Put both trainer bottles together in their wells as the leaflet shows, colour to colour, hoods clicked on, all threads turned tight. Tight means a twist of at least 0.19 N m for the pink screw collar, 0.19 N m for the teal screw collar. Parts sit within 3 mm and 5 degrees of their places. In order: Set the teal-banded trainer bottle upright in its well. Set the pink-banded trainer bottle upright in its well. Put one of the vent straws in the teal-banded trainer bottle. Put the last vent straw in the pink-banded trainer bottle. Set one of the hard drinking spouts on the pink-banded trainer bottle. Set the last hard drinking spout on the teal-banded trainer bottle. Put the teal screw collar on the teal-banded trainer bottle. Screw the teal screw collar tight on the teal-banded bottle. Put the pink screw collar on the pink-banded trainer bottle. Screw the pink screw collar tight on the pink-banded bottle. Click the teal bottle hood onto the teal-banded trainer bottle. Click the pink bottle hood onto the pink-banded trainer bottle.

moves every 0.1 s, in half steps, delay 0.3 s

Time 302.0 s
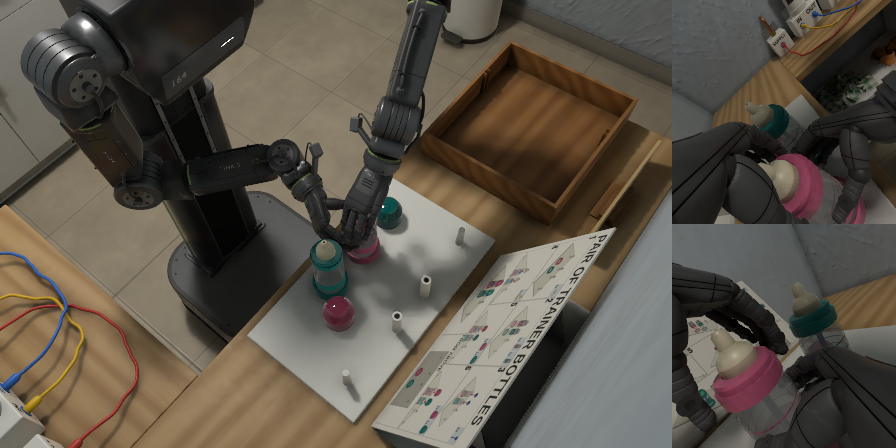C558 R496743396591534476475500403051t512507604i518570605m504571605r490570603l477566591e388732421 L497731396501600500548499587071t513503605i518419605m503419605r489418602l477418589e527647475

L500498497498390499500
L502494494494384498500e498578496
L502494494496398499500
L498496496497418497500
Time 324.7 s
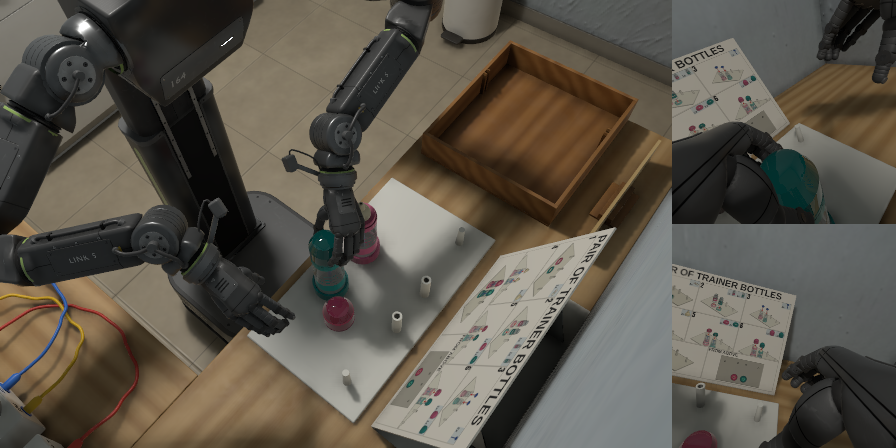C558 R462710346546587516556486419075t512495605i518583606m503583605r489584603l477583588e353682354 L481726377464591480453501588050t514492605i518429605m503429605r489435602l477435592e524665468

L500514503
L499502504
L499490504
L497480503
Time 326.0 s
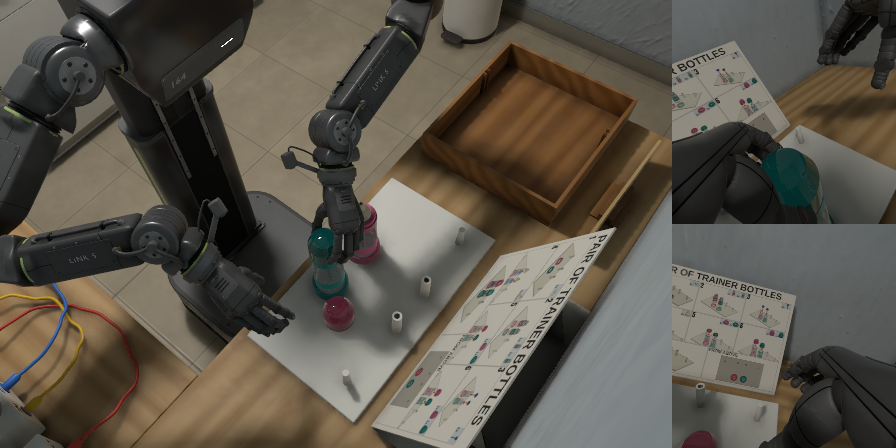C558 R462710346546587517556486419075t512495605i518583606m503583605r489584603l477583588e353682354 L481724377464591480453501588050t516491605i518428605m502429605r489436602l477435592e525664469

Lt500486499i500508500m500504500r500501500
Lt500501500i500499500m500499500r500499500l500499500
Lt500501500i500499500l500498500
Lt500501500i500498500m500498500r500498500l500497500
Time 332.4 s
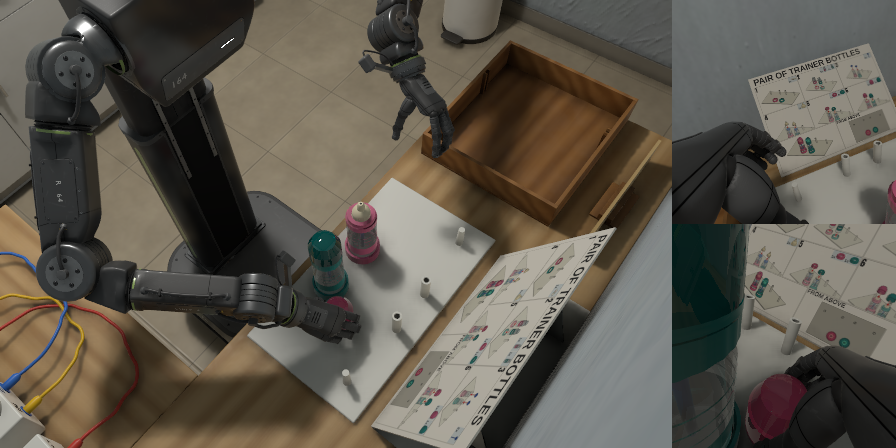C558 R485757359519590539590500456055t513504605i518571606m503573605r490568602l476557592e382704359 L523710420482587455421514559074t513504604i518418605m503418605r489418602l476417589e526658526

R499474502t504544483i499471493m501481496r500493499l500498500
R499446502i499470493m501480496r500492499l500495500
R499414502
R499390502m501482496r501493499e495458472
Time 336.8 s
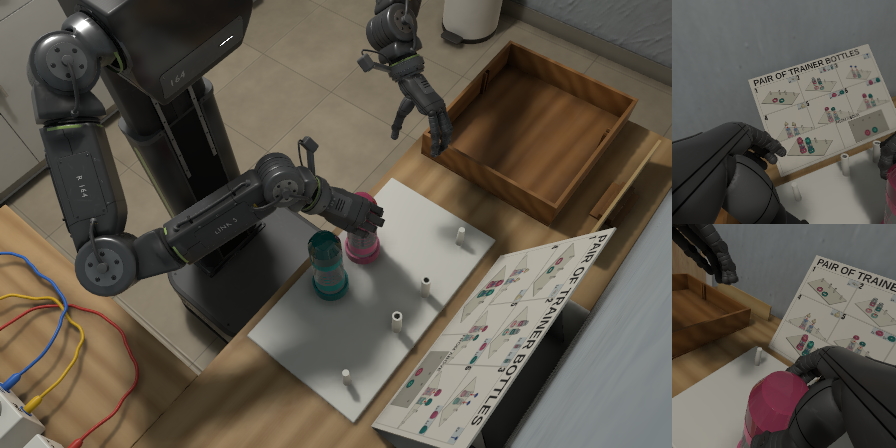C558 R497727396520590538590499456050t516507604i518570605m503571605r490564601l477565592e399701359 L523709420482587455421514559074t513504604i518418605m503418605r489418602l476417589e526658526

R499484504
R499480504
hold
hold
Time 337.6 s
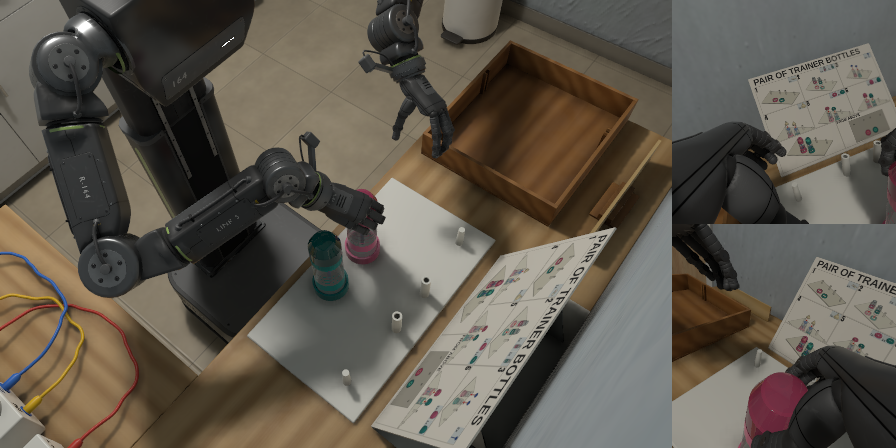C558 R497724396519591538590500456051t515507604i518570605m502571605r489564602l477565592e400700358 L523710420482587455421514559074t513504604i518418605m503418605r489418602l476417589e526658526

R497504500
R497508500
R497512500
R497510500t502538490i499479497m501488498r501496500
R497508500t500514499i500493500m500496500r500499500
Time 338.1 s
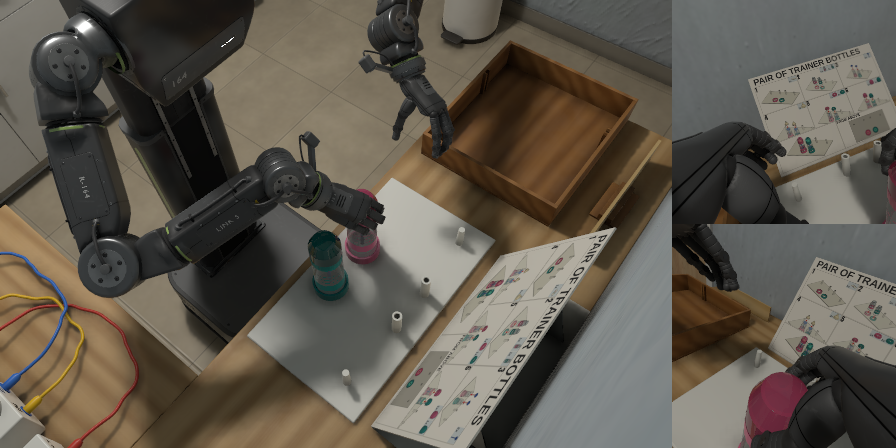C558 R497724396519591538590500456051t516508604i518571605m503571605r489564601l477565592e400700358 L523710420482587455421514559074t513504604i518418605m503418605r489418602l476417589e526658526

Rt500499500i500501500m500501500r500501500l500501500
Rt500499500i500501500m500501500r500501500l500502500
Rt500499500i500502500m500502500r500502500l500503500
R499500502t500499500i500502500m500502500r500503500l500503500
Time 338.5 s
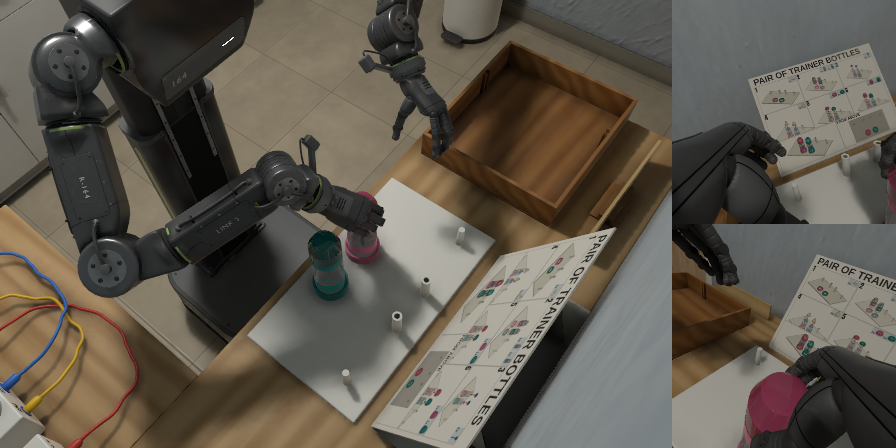C558 R497726396519591538590500456053t516506604i518571605m503571605r489565602l477565592e400701359 L523710420482587455421514559074t513504604i518418605m503418605r489418602l476417589e526658526

Rt499496499i500505500m500506500r500508500l500507500
Rt498491499i500510500m500510500r500512500l500512498
Rt498491500i500510500m501512500r501513500l500513497
Rt498494500m501507500r501510500
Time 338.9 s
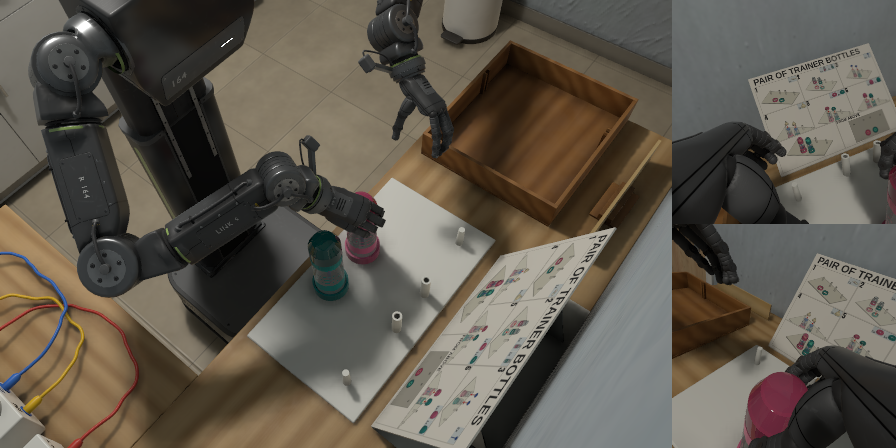C558 R497726396518591538590500456057t516504604i518574605m502574605r489567602l476568592e400701359 L523710420482587455421514559074t513504604i518418605m503418605r489418602l476417589e526658526

Rt498499501i500501500m501502500
Ri500498500m500498500
R497496500m500497500
R497478500t500501500m500498500
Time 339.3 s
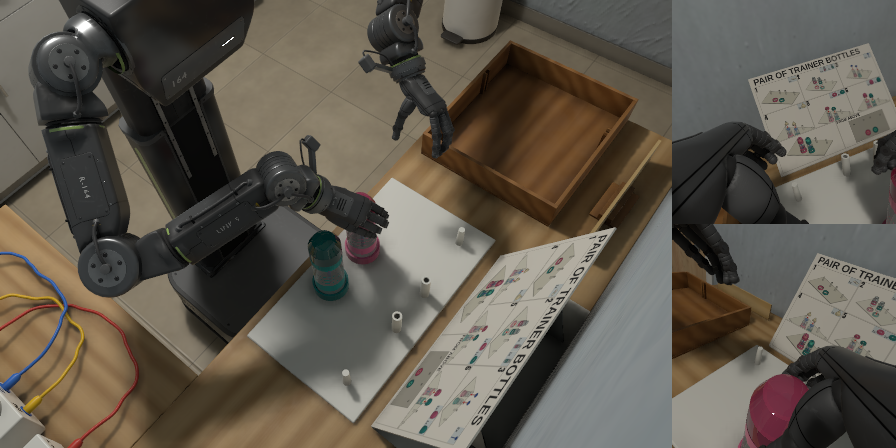C558 R498726396518591538590500456077t514495604i518584605m503585605r490581602l476582589e400701359 L523710420482587455421514559074t513504604i518418605m503418605r489418602l476417589e526658526

R494458498t500497500i500504500m500503500r500504500l500503498e509478487
R489442488500504500500t500494499i500507499m500507500r500508500l500505497
R478438473498508499500
R464446453498514496500r500504500
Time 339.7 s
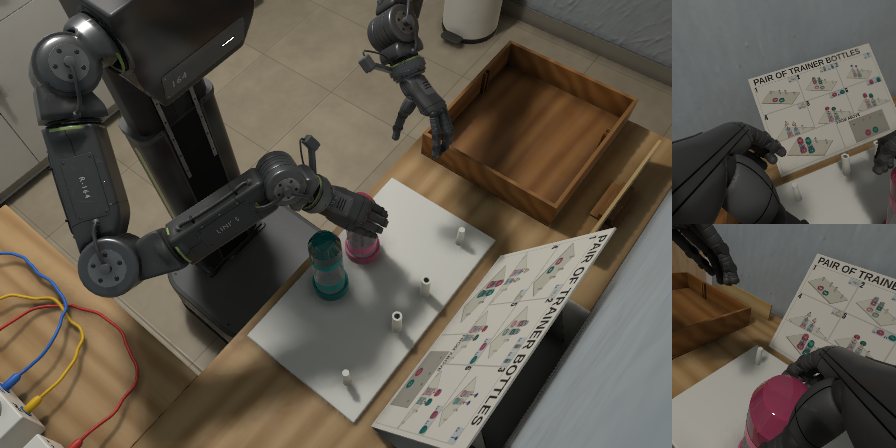C558 R497723396519591538590500456075t513496605i518583605m503583605r490583602l476583588e400700358 L523710420482587455421514559074t513504604i518418605m503418605r489418602l476417589e526658526

R448458435498518493500
R436474418498524493500t500499500
R427484406497528492500
R424490401497530492500
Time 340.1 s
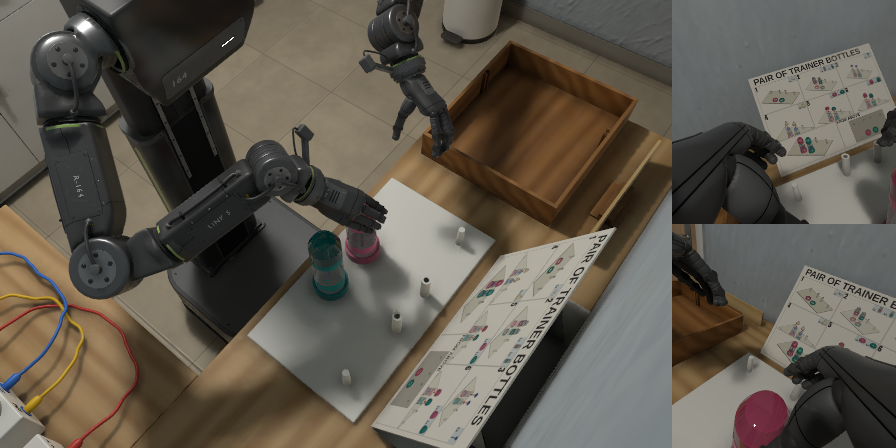C558 R493714389523590536587498450081t513490603i518589604m503589605r490590602l477585587e395695354 L523710420482587455421514559074t513504604i518418605m503418605r489418602l476417589e526658526

R424492401497530492500
R424492401497530492500e396452492
R426492402497530492500
R427492404497528492500
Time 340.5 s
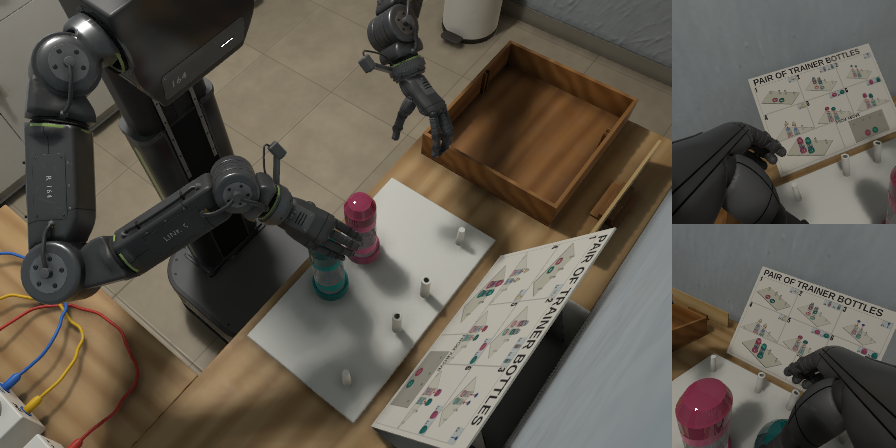C558 R481712372533590530577493436081t513489603i518589604m503589605r490590602l477585587e377690351 L523710420482587455421514559074t513504604i518418605m503418605r489418602l476417589e526658526

R429492408495528493500
R438492418497524495500
R449492433497520495500
R469496460
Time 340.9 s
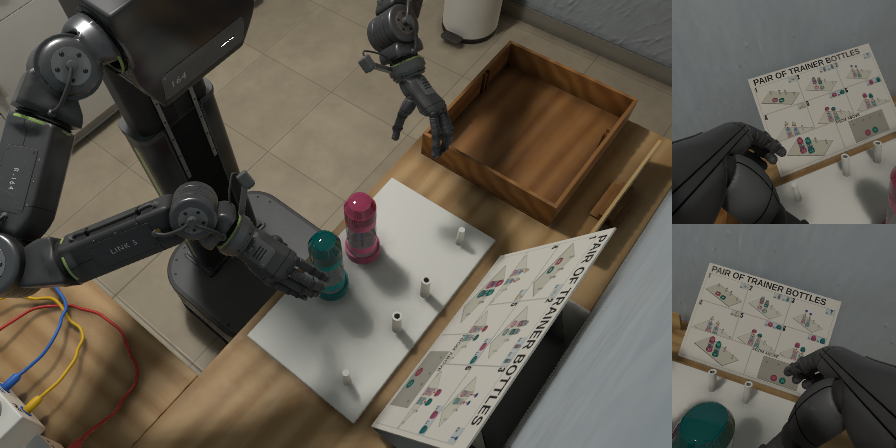C558 R470711357541588523566489425081t513489603i518589604m503589605r490590602l477585587e360681351 L523710420482587455421514559074t513504604i518418605m503418605r489418602l476417589e526658526

R484498481498506499500
hold
hold
hold
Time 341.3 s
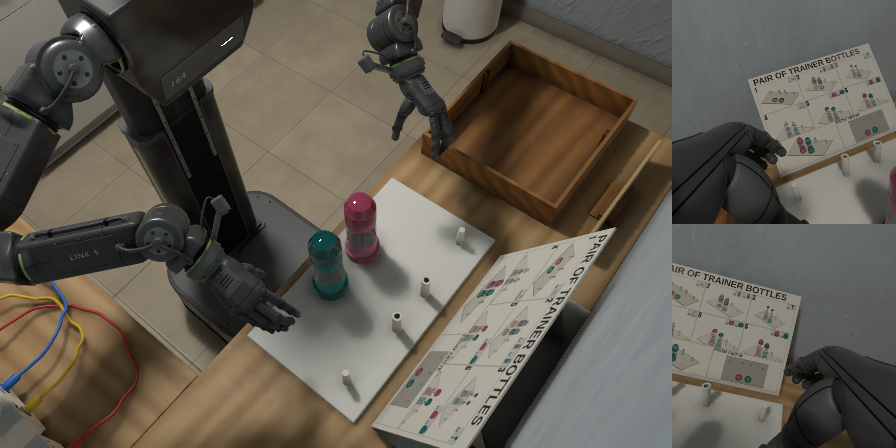C558 R463710346546587517557486419081t513489603i518589604m503589605r490590602l477585587e353675352 L523710420482587455421514559074t513504604i518418605m503418605r489418602l476417589e526658526

hold
hold
hold
hold
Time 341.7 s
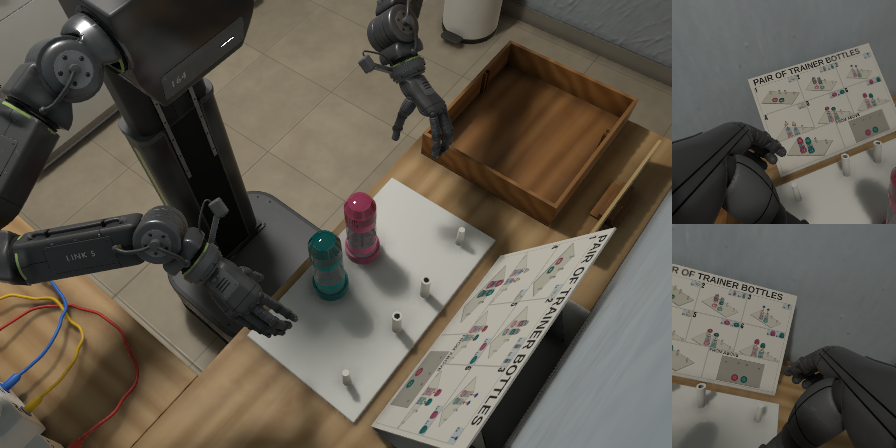C558 R463710346545588517557486419081t513489603i518589604m503589605r490590602l477585587e353675352 L523710420482587455421514559074t513504604i518418605m503418605r489418602l476417589e526658526

hold
hold
hold
hold
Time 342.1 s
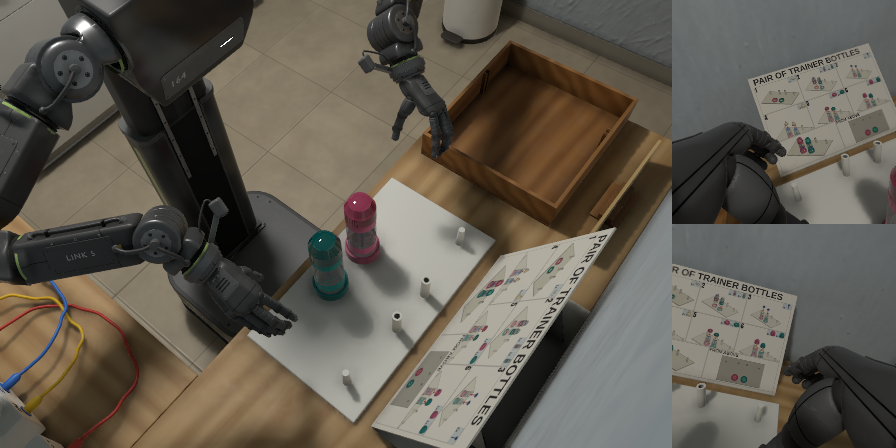C558 R463710346545588517557486419081t513489603i518589604m503589605r490590602l477585587e353675352 L523710420482587455421514559074t513504604i518418605m503418605r489418602l476417589e526658526

done
